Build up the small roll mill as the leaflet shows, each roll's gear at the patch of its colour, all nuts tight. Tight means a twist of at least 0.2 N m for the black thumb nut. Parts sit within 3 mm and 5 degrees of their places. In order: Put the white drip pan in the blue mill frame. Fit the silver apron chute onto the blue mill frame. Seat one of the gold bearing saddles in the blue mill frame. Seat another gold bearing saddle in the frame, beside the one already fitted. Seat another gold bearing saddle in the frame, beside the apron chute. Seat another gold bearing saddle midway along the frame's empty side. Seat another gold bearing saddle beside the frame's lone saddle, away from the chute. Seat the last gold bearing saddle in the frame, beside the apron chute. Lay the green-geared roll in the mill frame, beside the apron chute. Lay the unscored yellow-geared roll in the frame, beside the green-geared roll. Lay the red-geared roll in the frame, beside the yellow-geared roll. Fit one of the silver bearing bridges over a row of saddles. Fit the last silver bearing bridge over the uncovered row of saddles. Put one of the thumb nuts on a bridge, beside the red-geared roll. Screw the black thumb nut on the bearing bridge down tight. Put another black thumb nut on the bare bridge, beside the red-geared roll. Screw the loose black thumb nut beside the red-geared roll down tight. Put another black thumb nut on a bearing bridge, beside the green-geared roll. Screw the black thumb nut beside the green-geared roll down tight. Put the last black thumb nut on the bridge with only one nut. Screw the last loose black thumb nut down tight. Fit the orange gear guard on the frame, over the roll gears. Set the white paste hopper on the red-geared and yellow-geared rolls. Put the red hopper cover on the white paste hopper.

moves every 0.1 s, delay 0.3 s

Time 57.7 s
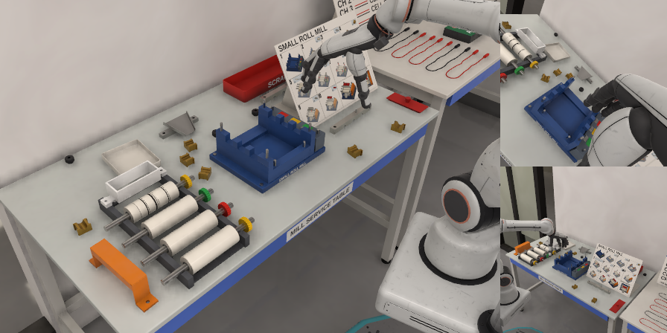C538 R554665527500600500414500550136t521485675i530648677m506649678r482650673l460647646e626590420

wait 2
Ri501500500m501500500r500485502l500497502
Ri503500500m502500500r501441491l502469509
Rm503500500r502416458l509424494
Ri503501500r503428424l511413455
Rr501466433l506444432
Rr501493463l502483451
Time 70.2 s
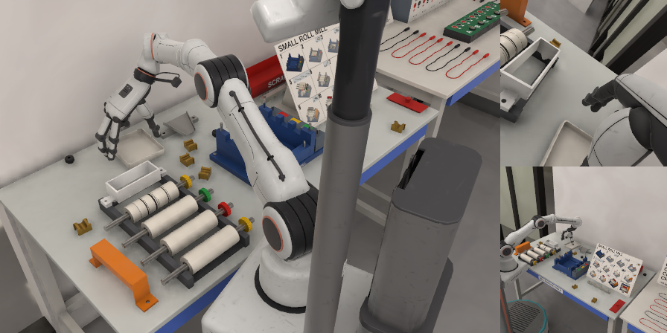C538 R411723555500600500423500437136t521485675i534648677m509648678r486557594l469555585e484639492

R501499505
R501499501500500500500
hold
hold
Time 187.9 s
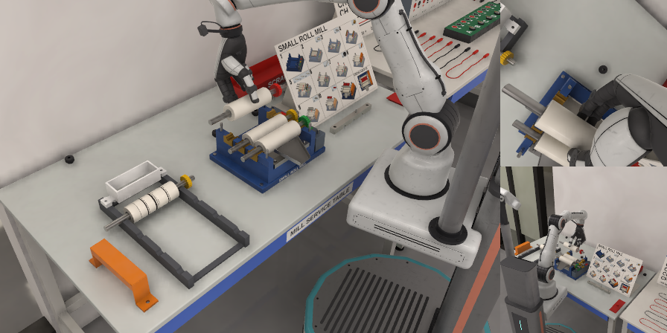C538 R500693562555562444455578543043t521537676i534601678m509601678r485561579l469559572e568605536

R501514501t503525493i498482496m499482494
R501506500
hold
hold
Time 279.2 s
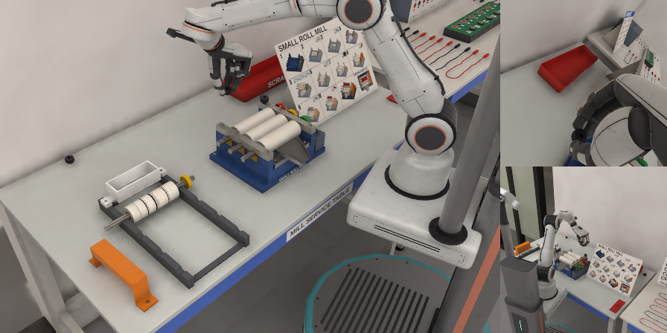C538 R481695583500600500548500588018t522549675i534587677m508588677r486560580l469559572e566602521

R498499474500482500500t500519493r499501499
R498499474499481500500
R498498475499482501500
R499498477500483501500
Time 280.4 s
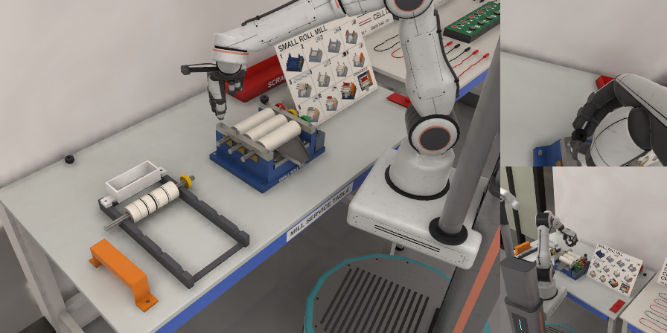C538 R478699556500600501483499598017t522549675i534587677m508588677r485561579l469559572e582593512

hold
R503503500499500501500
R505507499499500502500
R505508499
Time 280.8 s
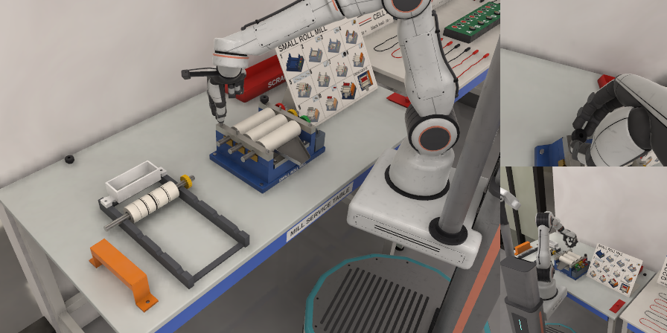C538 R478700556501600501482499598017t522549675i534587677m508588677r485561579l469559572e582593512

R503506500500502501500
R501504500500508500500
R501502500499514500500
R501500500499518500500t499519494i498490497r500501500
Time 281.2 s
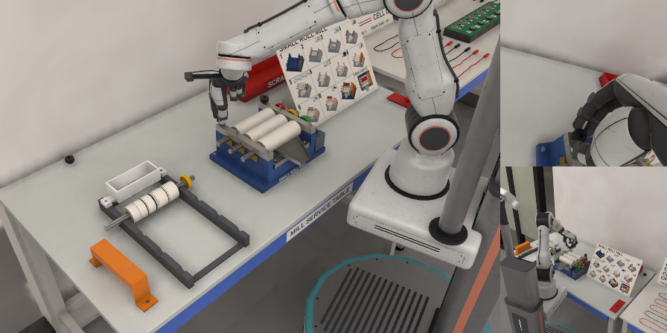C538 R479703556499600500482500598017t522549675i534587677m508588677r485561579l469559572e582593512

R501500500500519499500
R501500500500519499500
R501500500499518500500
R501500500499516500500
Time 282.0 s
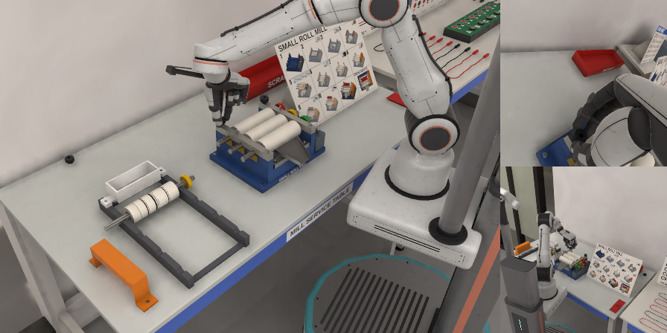C538 R478703556498600500529501596017t520548675i534587677m508588677r485561580l469559572e569599512

Rt500499500i500502500m500502500
Rt500498500i500502500m500502500
Rt500493500i500506500m500506500r500499502l500499502
Rt500491501i500509501r500500505l500500504
Ri500508501m500505501r500499506l500499505
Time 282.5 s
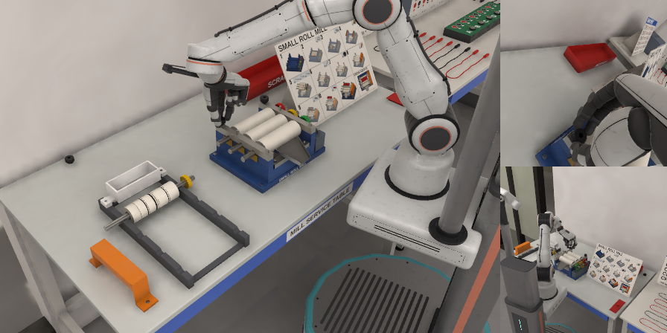C538 R478703556499600500534500594022t521546675i534589677m509590677r485561580l469559572e568600512

Rt500496501i500503501r500499504l501497508
Ri500499500r500496506
Rt501499500m500501500r500498507l501499503
Rr500498506l501500502
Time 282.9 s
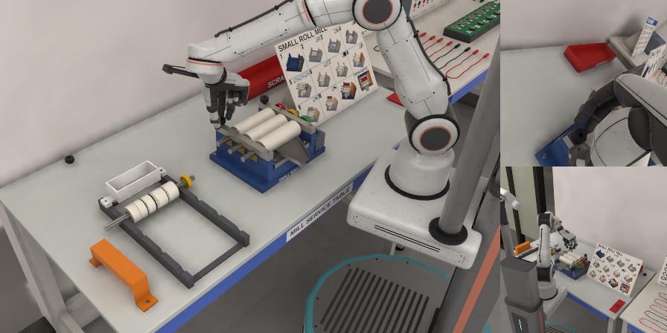C538 R478704556499600500534500594038t521538676i534598678m509596677r486560585l468558577e568600513

Rl501500502
Rt500499500r500500502
R500499502l501500502
R496497512505500498500
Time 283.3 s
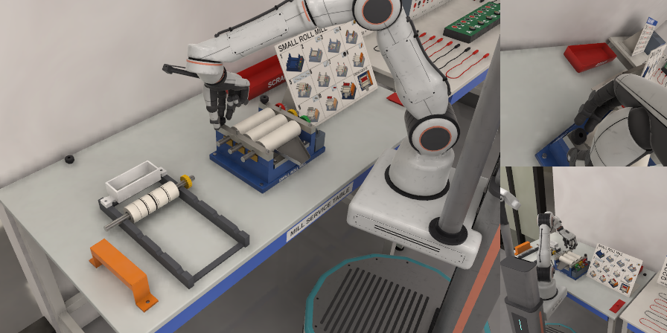C538 R478704556499600500534500594039t521536676i534597678m509597678r486557592l469556583e568600513

R493496522510500496500
R498498524507500497500
R507499522503500499500
R517499517t499506499
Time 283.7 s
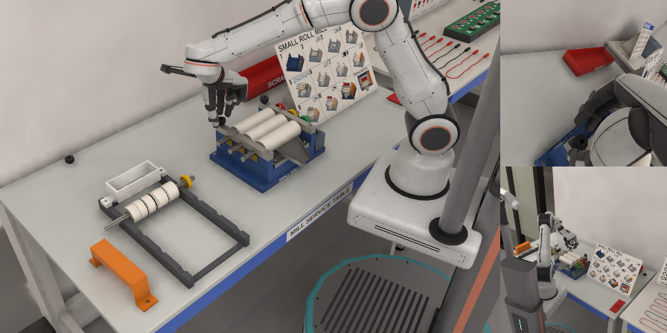C538 R476703561502600507533493594042t521533677i534597678m509597678r486557594l470556584e564602513

R522500507t496508499
R523500496t491508499
R520501485
R510501478t487495501
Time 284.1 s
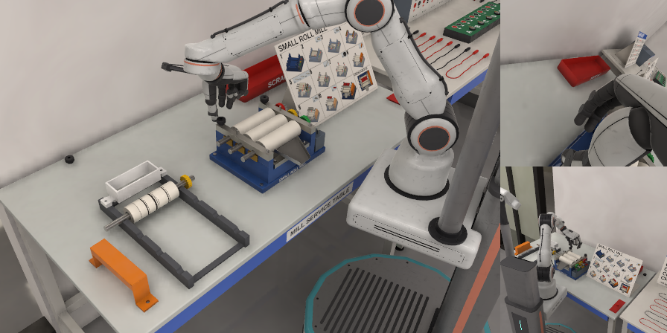C538 R480702568502599510534490593040t532536676i534597678m509597678r486557594l470556585e567601515

R497501478t491490502
R487501484t495488502
R481501492t501489502
R481500504t504493501
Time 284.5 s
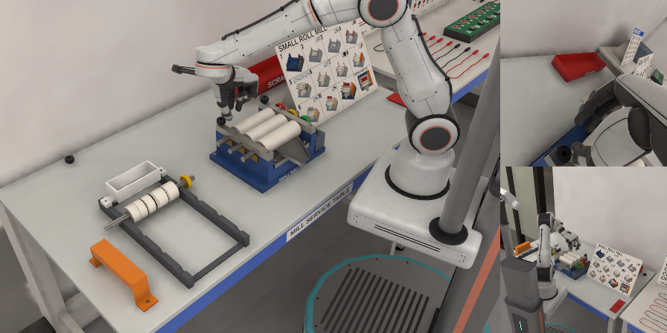C538 R484702561503599510534490594032t515544675i534597678m509597678r486557594l470556585e570599512

R486500514t507497501
R496500520t507501500
R505499521t506505499
R516499516t504510499
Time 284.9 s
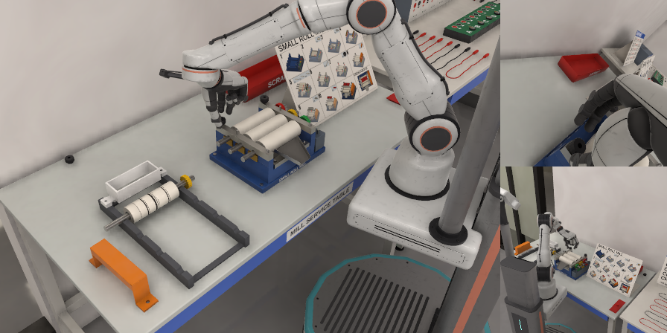C538 R477703562504599510533490594048t516528677i534597678m509597678r486557594l470556585e563603513

R522500508t500513498
R523500496t493515498
R521500486t491511498
R511500478t488501500
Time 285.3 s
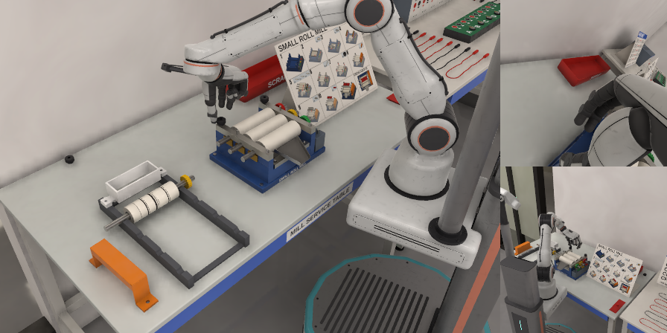C538 R480703568502600510534490594047t534529677i534597678m509597678r486557594l470556585e566601515

R499502477t487493502
R487501483t489486503
R480501491t494481504
R480501502t501481504
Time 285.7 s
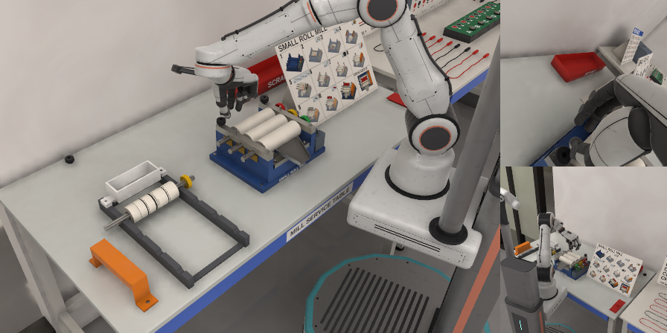C538 R485703562503599510534489593023t520553672i534597678m509597678r486557594l470556585e570599512

R483502513t505485503
R494502520t509493502
R505500521t511501501
R515500516t511508500
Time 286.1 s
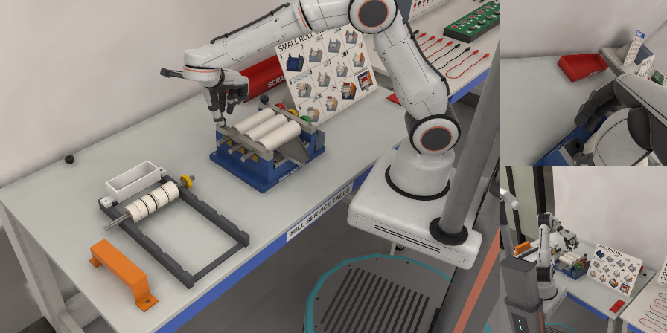C538 R477703561504599510533490594048t511528677i534597678m509597678r486557594l470556585e564603513

R522501509t507516499
R524501498t499521498
R521502488t495521498
R513502480t487514499
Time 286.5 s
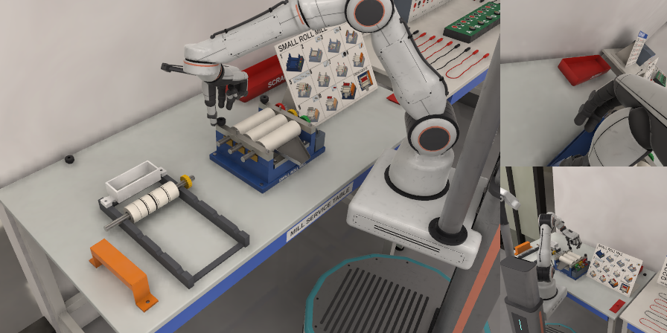C538 R480703567502600509534491594057t534519678i534597678m509597678r486557594l470556585e566601514

R505502478t480508500
R495501482t475501501
R489501489t472493502
R488502500t472487503
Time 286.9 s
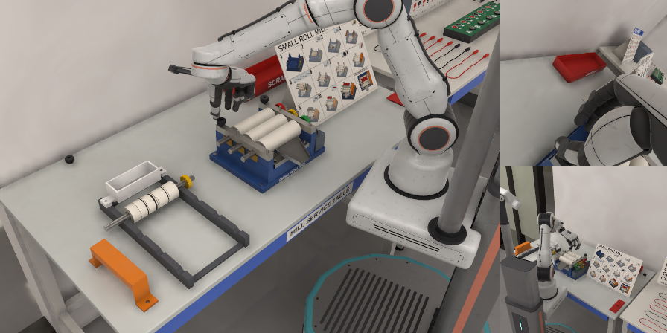C538 R482703563502599511536489593028t548547674i534597678m509597678r486557594l470556585e568599513

R491504509t473484503
R500504516t471485500
R509505518t475486500
R519506514t478490499
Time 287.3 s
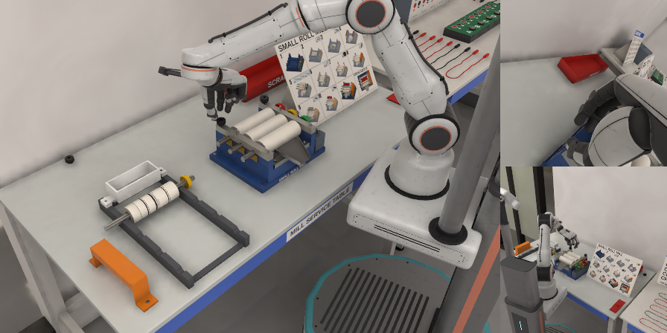C538 R476702562502599510534490593030t525546675i534597678m509597678r486557594l470556585e563603513

R527507507
R531508495
R529508483t473501497
R518507473t471494498
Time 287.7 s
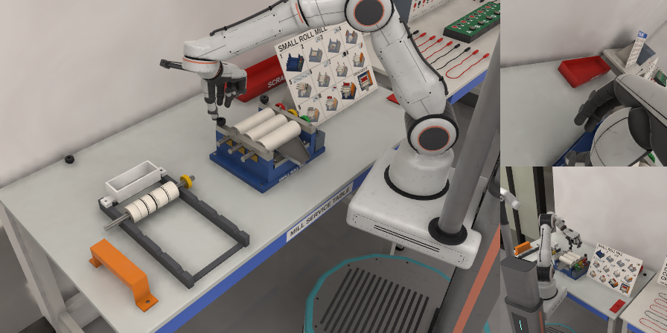C538 R479701569501600509535491593046t527530677i534597678m509597678r486557594l470556585e567601515

R497500475t505498501
R484500483t518503502
R478501493t520504502
R479500505
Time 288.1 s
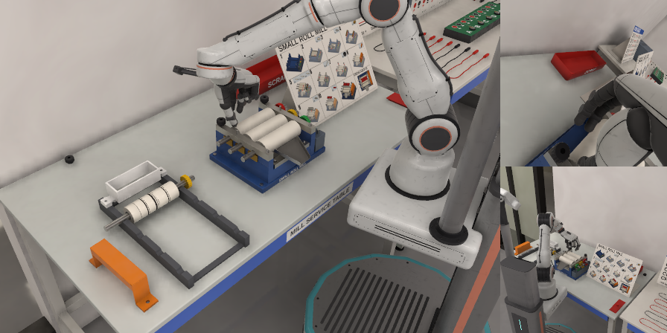C538 R485703560502599510534490593044t501532675i534597678m509597678r486557594l470556585e570599512

R484499516
R495499524t502501500
R507499525t502503499
R519499518
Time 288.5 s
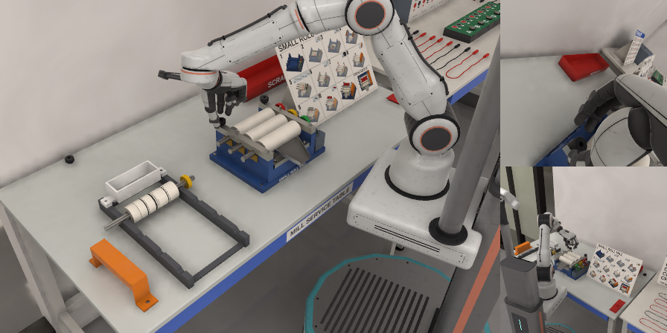C538 R476703561504599510534489594042t520534677i534597678m509597678r486557594l470556585e563603513

R526499508t498505499
R527499494
R522499482t492499500
R510500475t492494501
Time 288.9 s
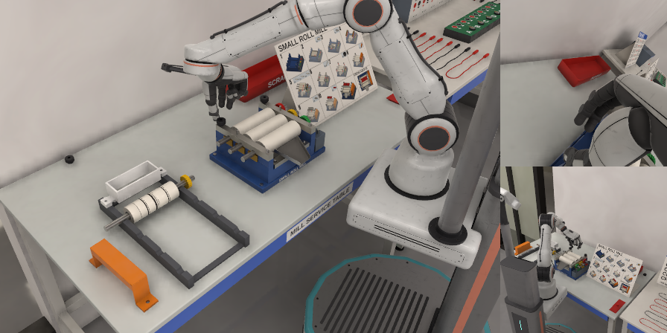C538 R481703569503599510534490594037t528539676i534597678m509597678r486557594l470556585e566601515

R497501473t495491501
R484501480t498492501
R477500487t500496501
R485500495t503500500
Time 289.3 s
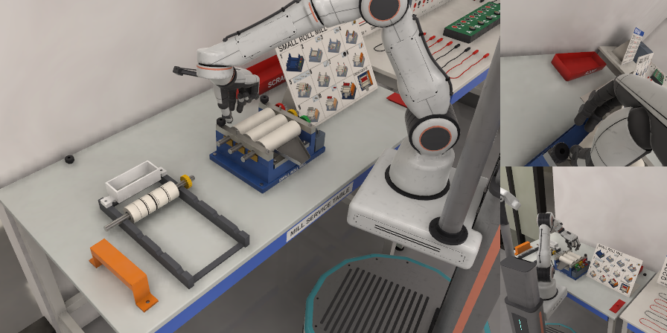C538 R485703560503599510533490594038t518538676i534597678m509597678r486557594l470556585e570598512

R495499499t503501500
hold
hold
hold
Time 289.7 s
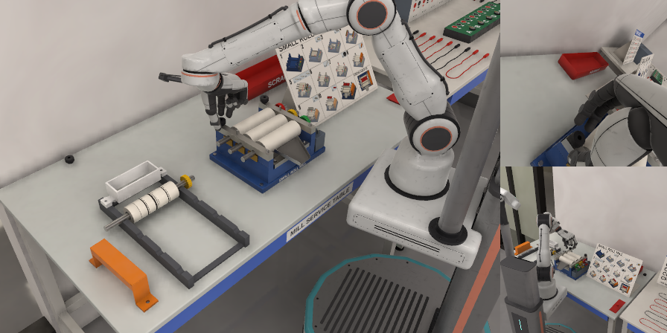C538 R478704557504599510534489594041t520535676i534597678m509597678r486557594l470556585e564602511

hold
R497499512
R493499523500500501500
R498499526
R508499522t501503500
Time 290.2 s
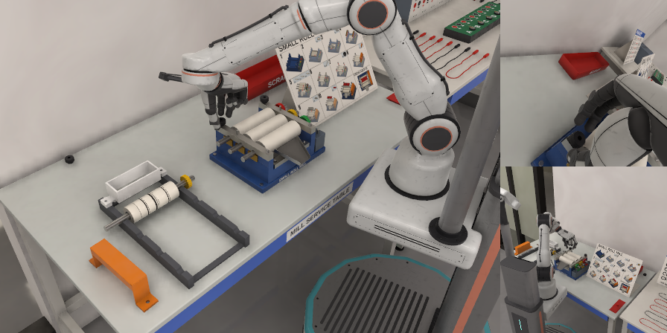C538 R478703557503599510533490594041t521535676i534597678m509597678r486557594l470556585e564602512

R517499515t500506499
R523500507t496508499
R524500495t491507499
R522500485t488505499
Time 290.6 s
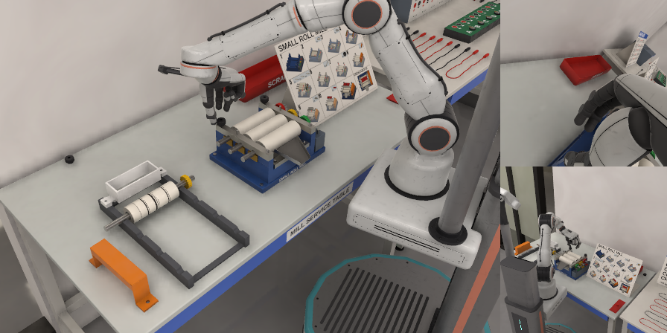C538 R477703567502600509534490594046t527530677i534597678m509597678r486557594l470556585e565602515

R511499477t486496500
R498501476t491491501
R485501482t495491502
R479500492t499493501
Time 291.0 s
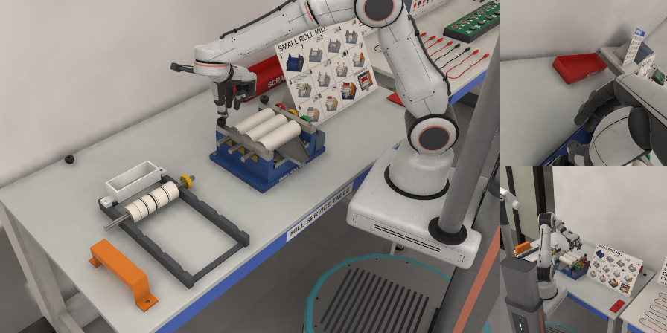C538 R486703565502600510534490593031t522545675i534597678m509597678r486557594l470556585e571598513

R479500505t503497501
R484500516t505499500
R495499523t506501500
R507499525t505503500
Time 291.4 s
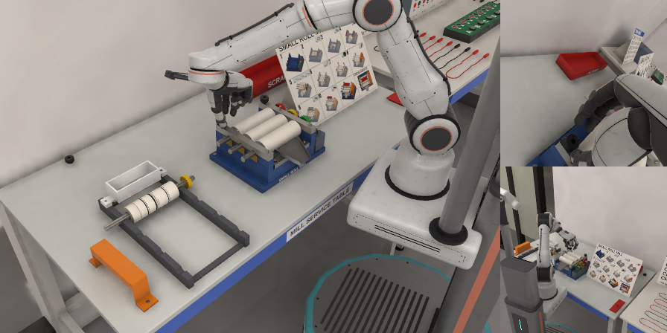C538 R479703559503599510534489594041t515535676i534597678m509597678r486557594l470556585e564602512

R519498518t503505500
R526499508t499507499
R526499494t495506499
R522500483t490502499
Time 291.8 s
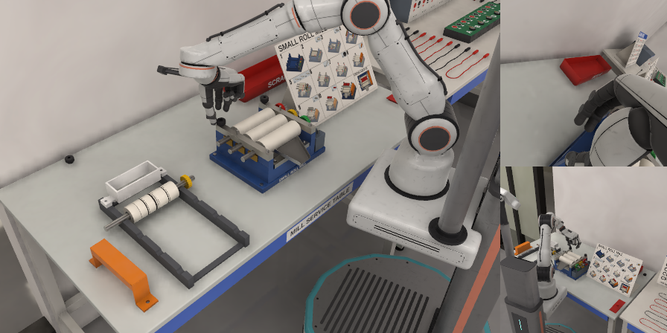C538 R477704568503600510534490594044t524532677i534597678m509597678r486557594l470556585e565602515

R510500475t491496501
R497501473t494492501
R483500479t498492501
R477500488t500494501
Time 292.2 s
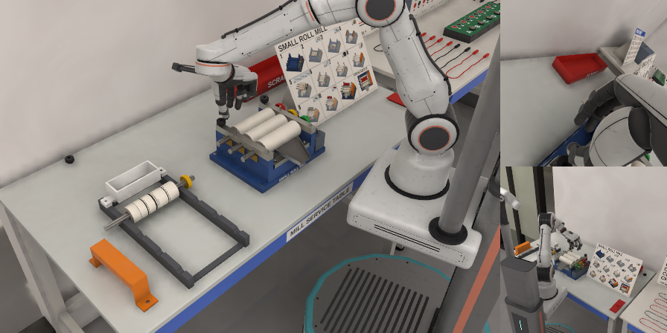C538 R486703565502600510534490594033t522543675i534597678m509597678r486557594l470556585e571598513

R485500494t502499500
R496499498t503501500
hold
hold
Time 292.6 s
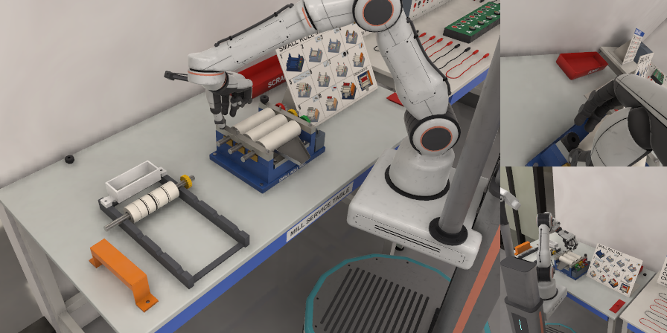C538 R478703557503599510534489594041t518534677i534597678m509597678r486557594l470556585e565602511

R501500501497500501500
R501501501494500502500t501502500i500498500m500498500
R502500501493500503500t501504500i500496500m500495500
R502499501494500503500t500504500
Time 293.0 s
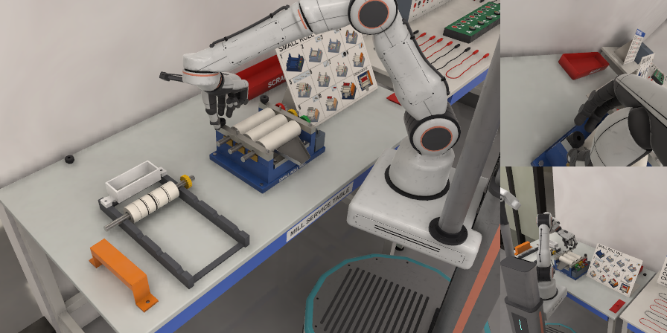C538 R478703557503600509533490594040t521536676i534597678m509597678r486557594l470556585e565601511

Rt500502500i499500500m500499500
Rt501510498i499496499m500496498r500500497l500500498
Rt500501500i499500500m500499500r500499500l500499500
Rt500507498i500496499m500496499r500500498l500500498
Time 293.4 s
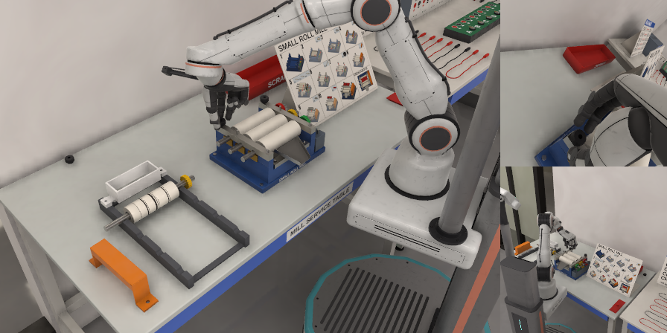C538 R478704556499600501534500594032t521539676i534593678m509593678r486557594l470556585e567600513

Rt501513496i500493498m500493498r500501496l501501497
Rt502525492i499487497m500487496r500500496l501501496
Ri499489497m500489496r500500496l501501496
Rt502522493m499490496r500500496l501501497
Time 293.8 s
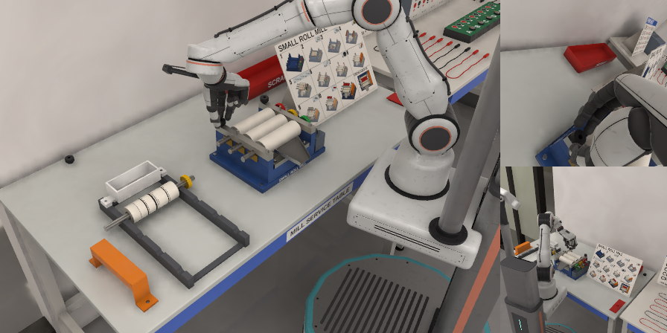C538 R478704556499600501534500594025t522545675i533591677m509590677r486557592l469556583e567600513

Rt502523492i498490497m499489495r500501496l501501497
R501499501500504500500m499489496r500501496l500501497
R501499501500512499500r500501496l500501497
R501500501499518499500t502523492i499489497m500489496r500501496l500501497
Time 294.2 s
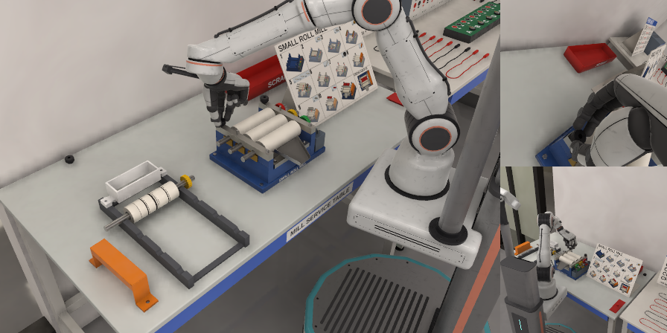C538 R478704556499600500534500594017t522548675i533587676m508587676r486557587l470557578e567600513

R502500501499519500500
R502500501500520500500t502524492m500488495r499501497l500501497
R501500500500519500500
R501500500500519500500
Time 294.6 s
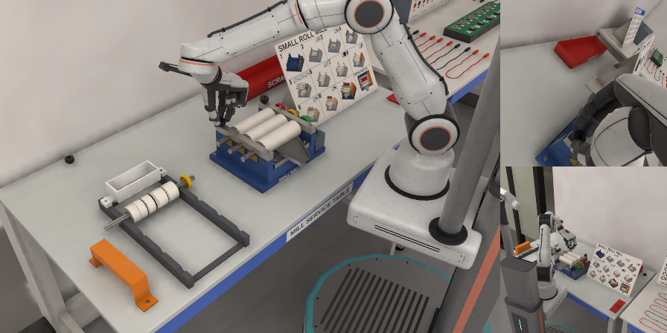C538 R478704556500600500551500586017t522548675i533586677m508587677r486558582l469559574e561604514

R502500501500519500500r500502499
R502500501499519500500
R501500501499519500500
R501500500499519500500
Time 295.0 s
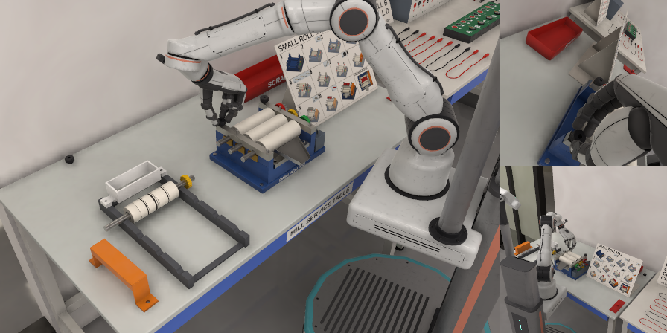C538 R478704556499600501574500568017t522548675i534586677m508586677r486559580l469559572e555610516

R502500500500519499500
R502500501500519499500
R502500500499519500500
R502500500499519501500
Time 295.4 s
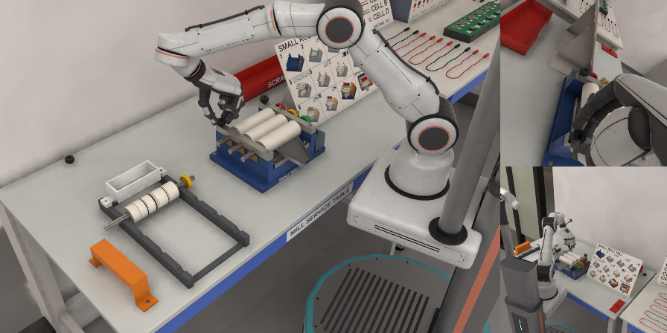C538 R478704556499600500590501544017t522549675i534586677m508586677r486560579l469559572e549616520

R502500501499519500500
R501500500499515500500
hold
R502500500
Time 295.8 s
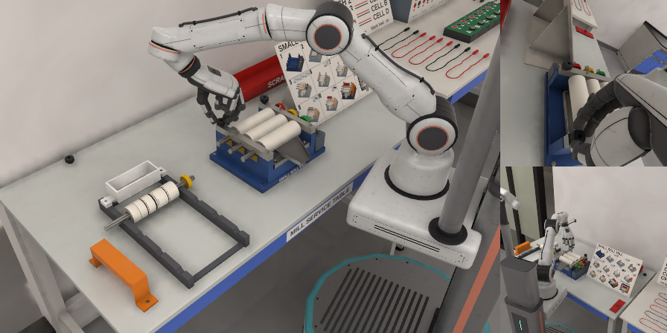C538 R478704557499600501599501517017t522548675i534586677m508586677r486560579l469559572e545621524

hold
hold
R502500500500508500500
R502500500500516500500
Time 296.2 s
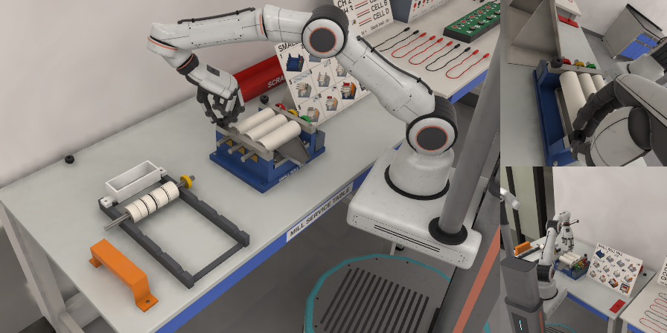C538 R477704557499600500600501507017t522549675i534586677m508586677r486560579l469559572e545622525

R502500500500519500500
R502500500499519500500
R501500500499519500500
R502500500499519500500
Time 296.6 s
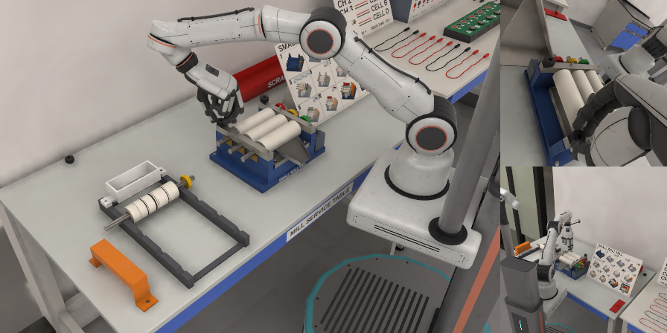C538 R478704557499600501599501488017t522548675i534586677m508586677r486560579l469559572e543625527

R502500500499519500500
R502500500499518500500
R502500500500518500500
R502500500500519501500
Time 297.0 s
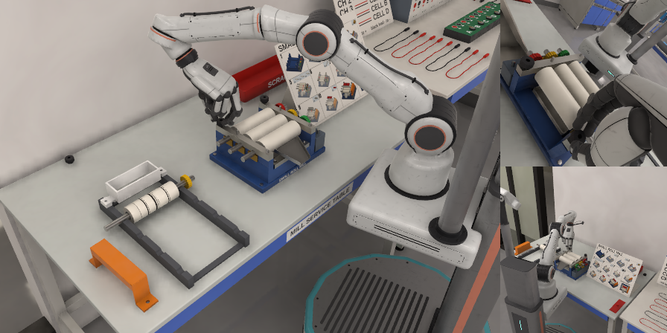C538 R478704557500600500592500461017t522548675i534586677m508586677r486560579l469559572e543628532

R502500500499519501500
R501500500499519501500
R501500499499519500500
R501500499499518501500
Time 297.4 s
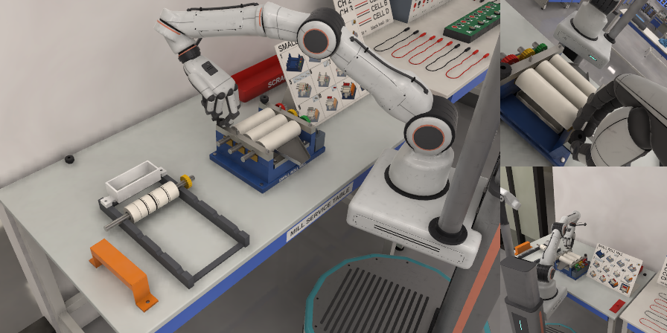C538 R478704557500600501578501437017t520548675i534586677m508587677r486560579l469559572e544627536

R501500499499511501500t506524491i497489496
hold
hold
Rt506518494i498492497m500491496
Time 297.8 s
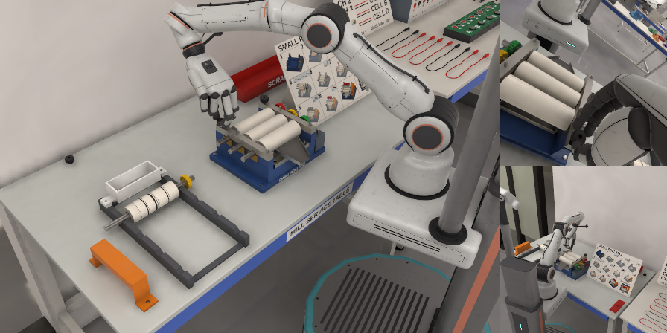C538 R478704557500600500561500421016t519549675i534585677m508587677r486560579l469559572e547626538

Rt502506498i500497499m500497499
Rt500499500i500501500m500501500
R500500499500501500500t500499500i500501500m500501500
Rt500499500i500502500m500502500
R501500499t500499500i500502500m500502500
Rt500495500i500505500m500505500r500499502l500499502
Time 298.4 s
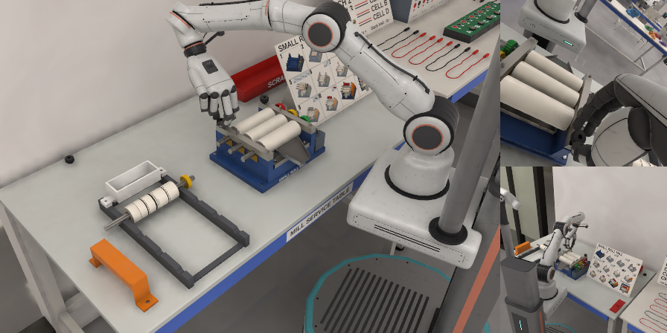C538 R478704557500600500561500421020t519546675i534586677m509588677r486560579l469559572e547625538

Rt502493501i499507501r500496504
Rt502492501i499505501m500504501r500498509l500499506
Rt502496501r500499506l502496506
Rr500500504l501498508
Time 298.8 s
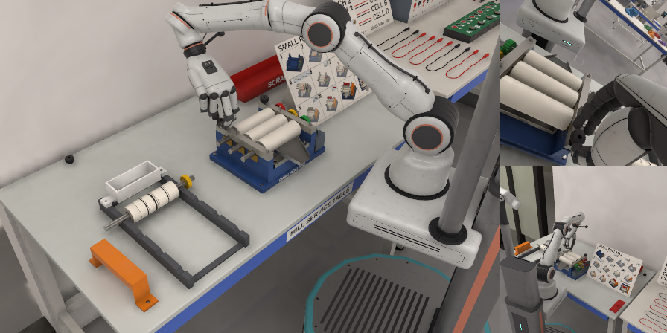C538 R478704557500600500560500420027t519543675i534591677m509592677r486560580l469559573e547625538

Rm500501500r500500503
Rl500501504
Rr500500503l501500503
Rr500500503
